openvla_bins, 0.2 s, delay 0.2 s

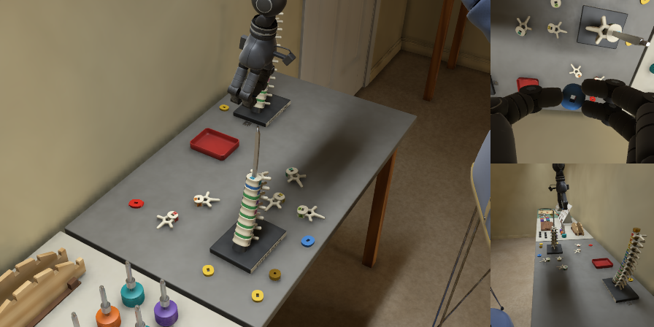R 13 -158 1505, -14 75 65, -49 52 -70, 22, tips 0 -23 159, 15 20 159, -15 23 160. Base. Camera 1183, 0 -78 -62

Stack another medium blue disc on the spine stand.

128 146 105 127 113 117 12 128 128 128 128 128 128 128 128 128 128 128 128
